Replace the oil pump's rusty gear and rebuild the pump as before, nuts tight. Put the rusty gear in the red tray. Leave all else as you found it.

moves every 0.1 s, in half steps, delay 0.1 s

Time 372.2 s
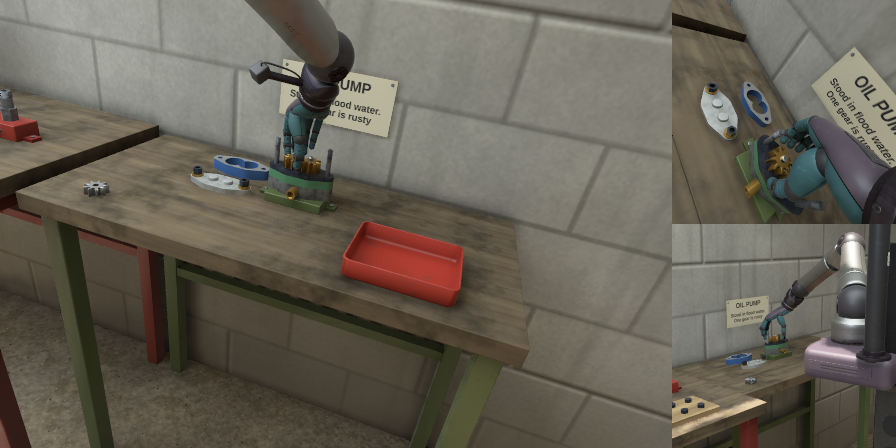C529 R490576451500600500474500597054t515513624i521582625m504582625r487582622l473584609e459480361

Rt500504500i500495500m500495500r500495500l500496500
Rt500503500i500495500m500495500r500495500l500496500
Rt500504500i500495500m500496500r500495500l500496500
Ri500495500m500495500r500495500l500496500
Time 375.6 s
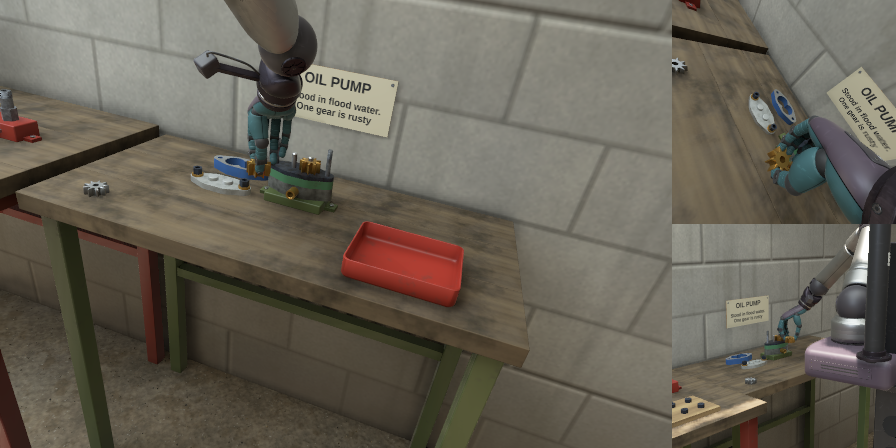C529 R476574426500600500475500597025t515526624i521566625m504567625r488560622l472562609e454466340

R497590499
R497572499
R498552497
R496532497
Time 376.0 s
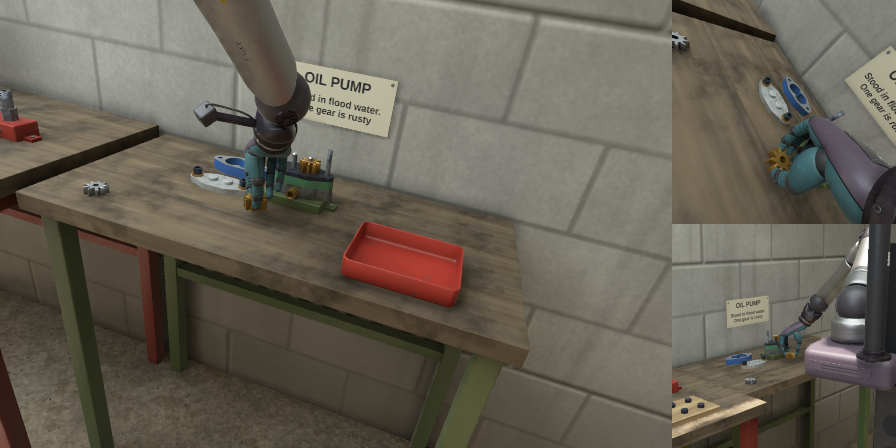C529 R476589425500600500474500597025t515526624i521566625m504567625r488560622l472562609e461476342

hold
hold
R499498498
hold
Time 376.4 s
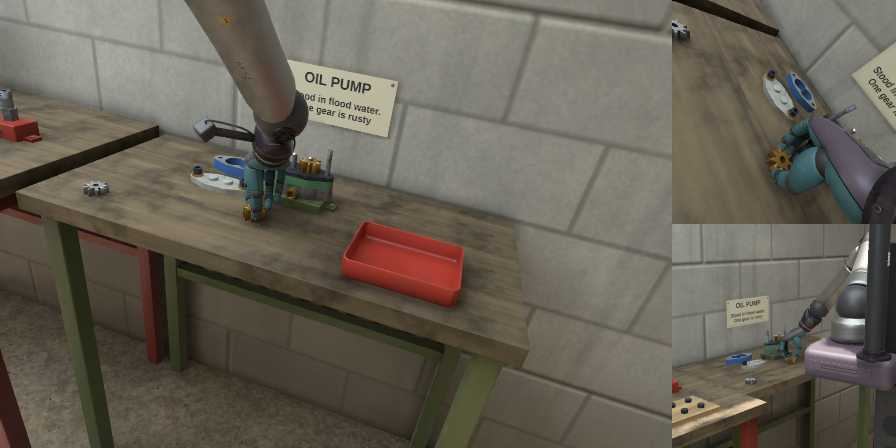C529 R475594425500600500474500597025t515526624i521566625m504567625r488560622l472562609e463479342

hold
R499500498t501510498i500493499m500497499
R497502499t499500500i500499500m500499500
R497500499t500498500i500502500m500502500r500502500l500502500
R497496499t500496500i500504500m500504500r500505500l500505500
R499478498t500491500i500512500m500511500r500511500l501513500
R499452498t500483500i500519499m500516500r500517500l500518500
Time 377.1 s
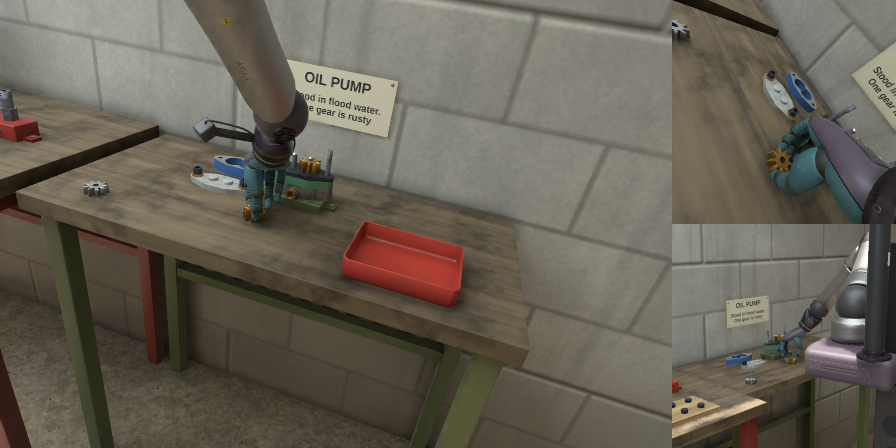C529 R475594425500600500474500597031t515523624i521568626m504569625r488562622l472564610e463479342

R499416498t500487500i500513500m500512500l500515500
R497388499t500494500i500506500r500513500l500509499
R498370501i500499500l500505499
R503366505500504500500t500502500
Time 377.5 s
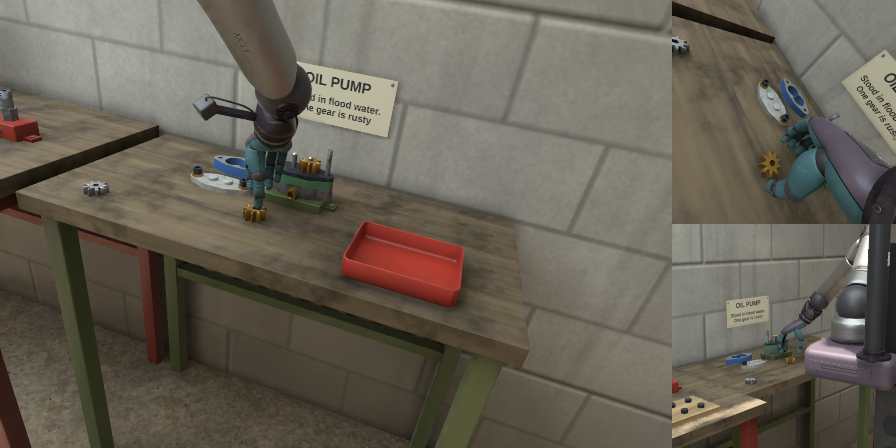C529 R476583425500600500474500597060t515509624i521585626m504583625r487580622l472582610e458472341

R515386519500516500500l500502500
R530414534500530500500
R542448546500540500500
R548474553500546500500
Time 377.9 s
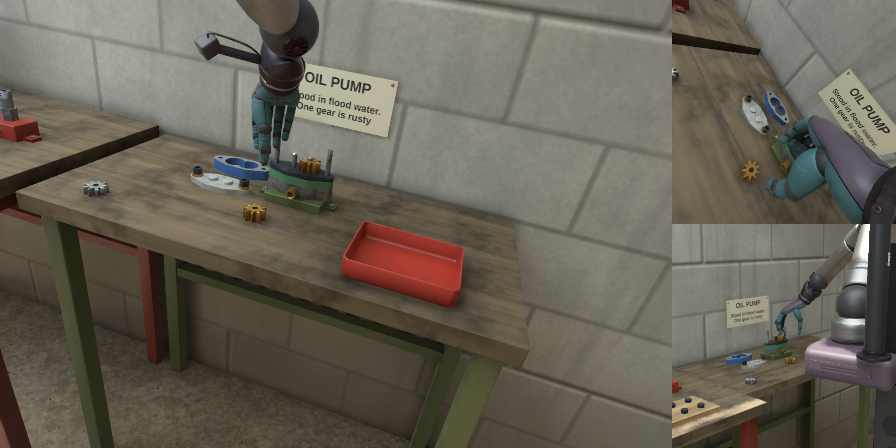C529 R478564428500600500481500598058t515510624i521583625m504583625r487584622l472586609e449461340

R552488556500548500500
R552496556500548500500
R552496556502550499500
R552498556502550499500
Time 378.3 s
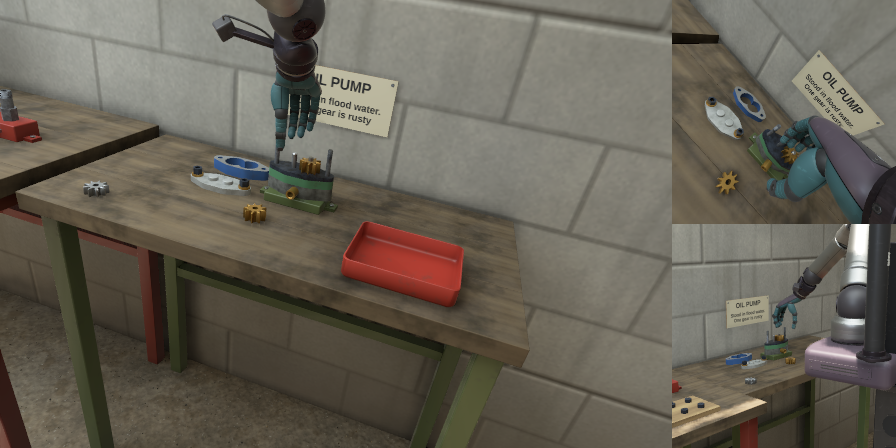C529 R486561436500600499507501600058t515511624i521583625m504583625r487584622l472586609e446459349

R552504556502548499500
R550516552501546497500
R537544537499534498500
R522570522499522498500
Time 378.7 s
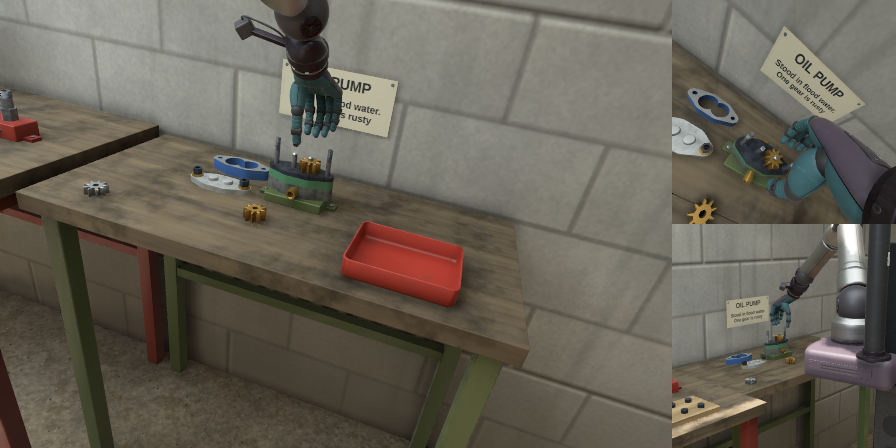C529 R495562445499600500533500594058t515511624i521583625m504583625r487584622l472586609e443460362

R509576509
R504566503
R498542501
R497522499502500499500
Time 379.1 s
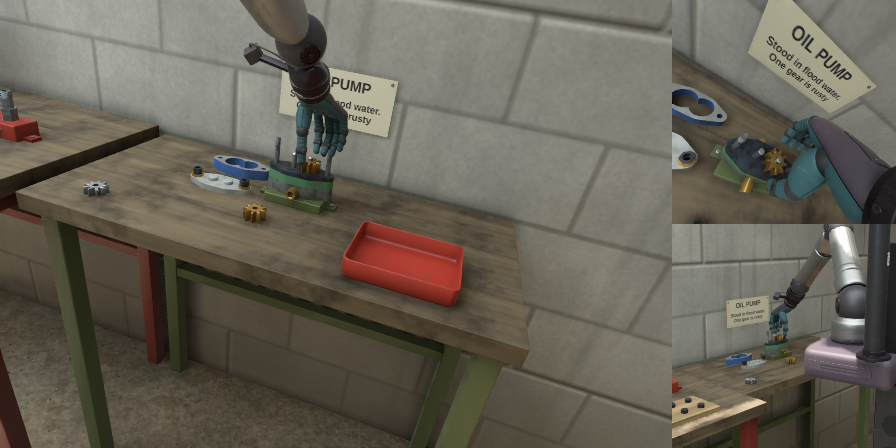C529 R498573448500600499542501591058t515511624i521583625m504583625r487584622l472586609e446466368

hold
hold
hold
hold
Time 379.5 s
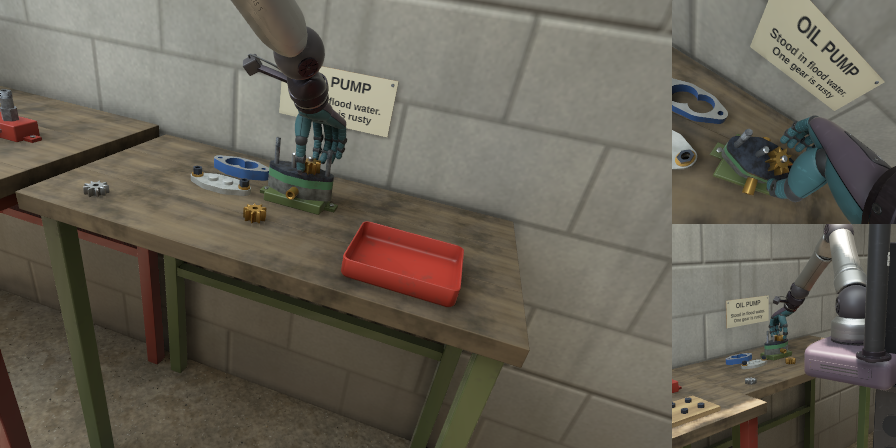C529 R498576448500600500542500591058t515511624i521583625m504583625r487584622l472586609e447468369

hold
Rt500505500i500495500m500495500r500495500l500494500
hold
Rt500505500i500495500m500495500r500495500l500495500
Rt500504500i500495500m500495500r500495500l500495500
Rt500504500i500495500m500495500r500494500l500494500
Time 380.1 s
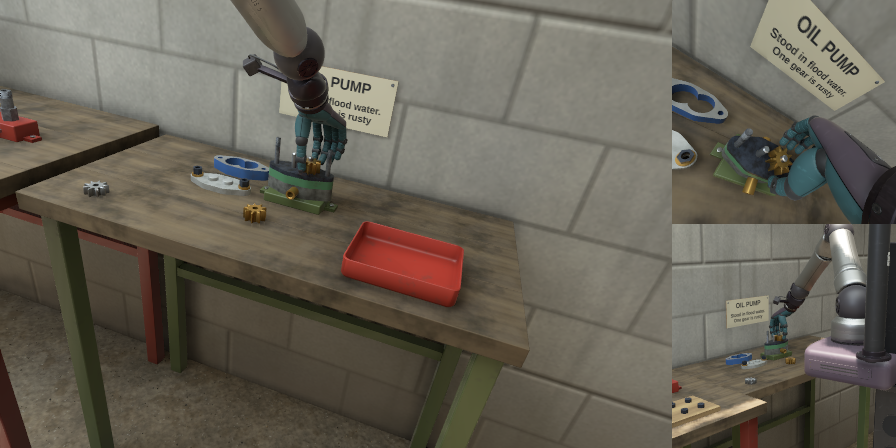C529 R498576448500600500542500591049t515515624i521578625m504579626r487579622l472580609e447468368

Rt500504500i500495500m500495500r500494499
Rt500504500i500495500m500495500r500494499l500495500
Rt500504500i500495500m500495500r500494500l500495500
Rt500504500i500495500m500495500l500495500
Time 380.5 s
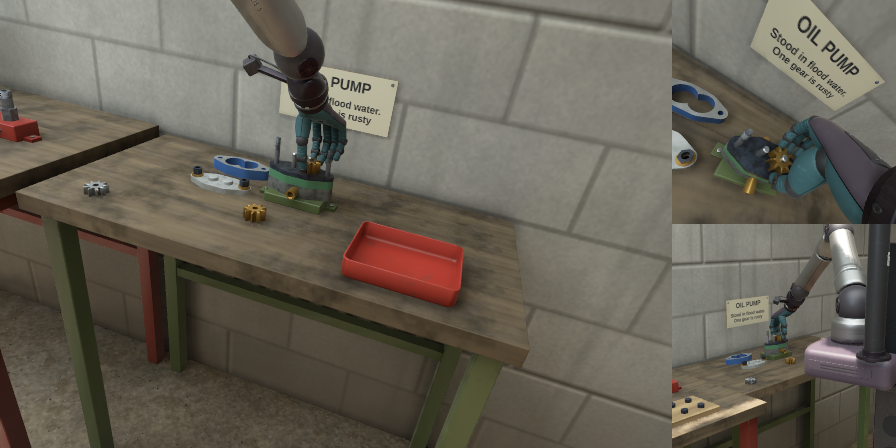C529 R498576448500600500542500591038t515519624i521572625m504573625r488572621l472574609e447468368

Rt500505500i500495500m500495500r500495500l500495500
Rt500505500i500495500m500495500r500495500l500495500
Rt500502500i500499500m500497500r500495500l501495500
Rt501508498i500495499m500498499r500496500
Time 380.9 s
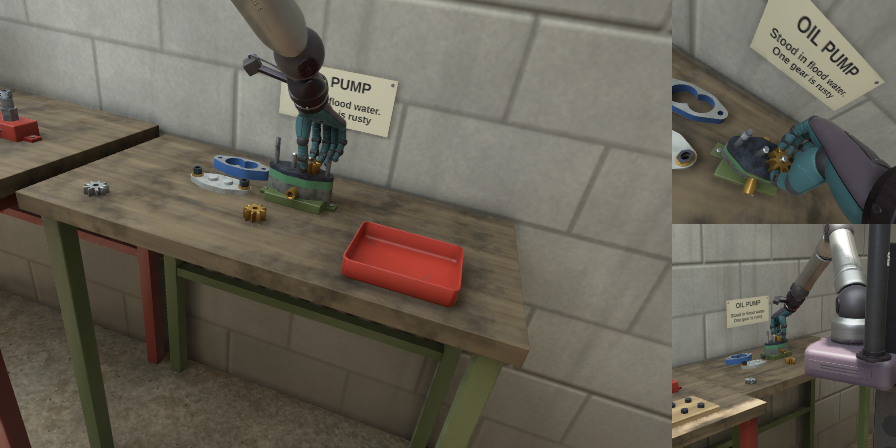C529 R498576448500600500542500591029t515523625i521568626m504567626r488566622l472567609e447468368

Rt501516496i500491497m500496498
Rt502522493i500488496m500494497
Rt501520494
Rt502520494i500487496m500492497r500498500l500498500
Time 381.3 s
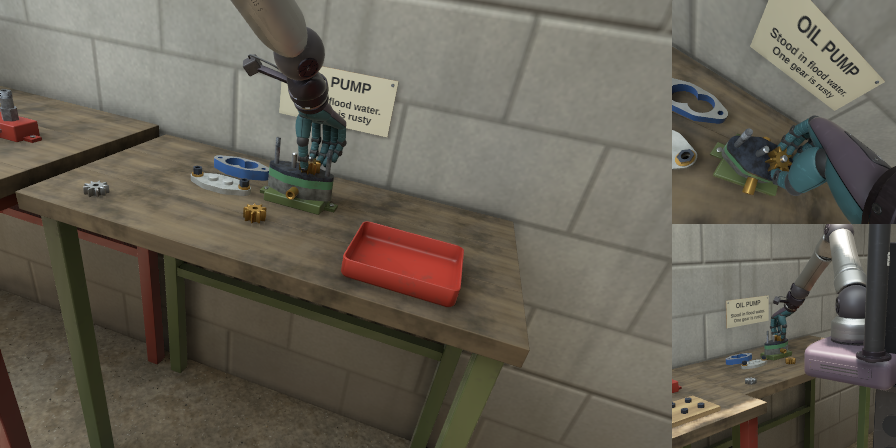C529 R498576448500600500542500591026t515526624i521567625m504567625r488562622l473564609e447468368

hold
Rm500492498
Ri499487497
hold
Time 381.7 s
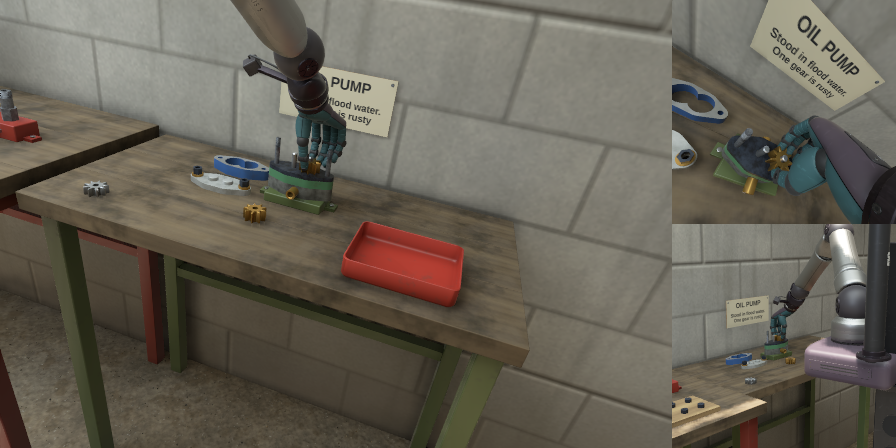C529 R498576448500600500542500591026t515526624i521567625m504567625r488560622l473562609e447468368

hold
R499478498
R499458498
R499436498
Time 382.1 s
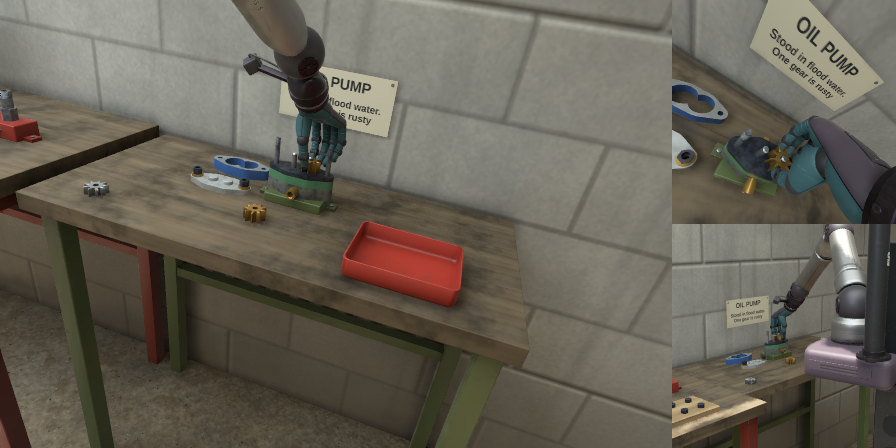C529 R498575448500600500542500591025t515526624i521567626m504567626r488560622l473562609e447468368

R497424495
R494428473
R491438448
R490460412
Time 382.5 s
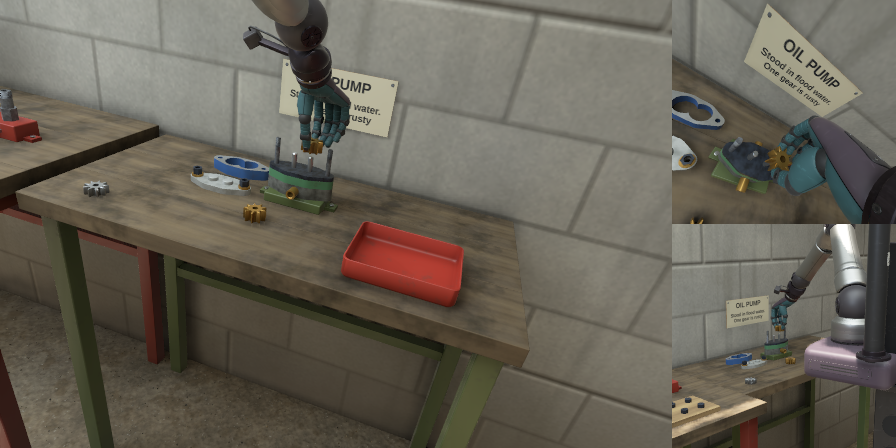C529 R498564447500600500542500591025t515527624i521567626m504567626r488560622l473562609e443462366

R486480384
R486508373
R485532378
R488564408
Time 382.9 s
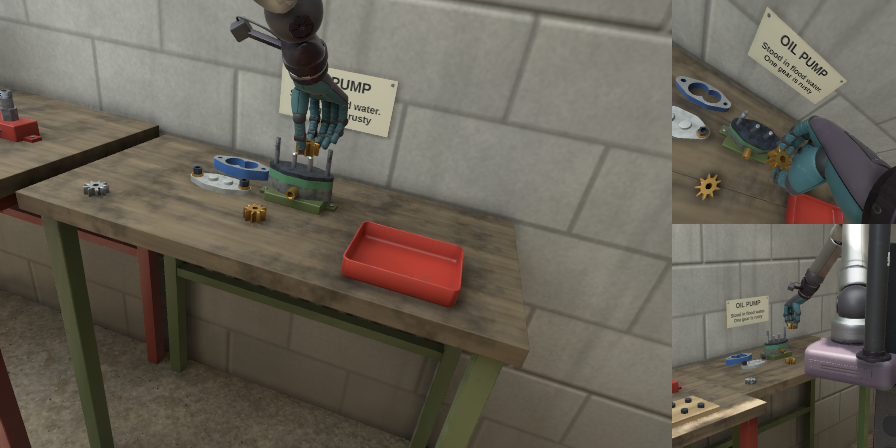C529 R496562429500600500543500591025t515527624i521567626m504567626r488560622l473562609e441455353

R491588439
R493606467
R496610484
R497604495t501519495m500492497
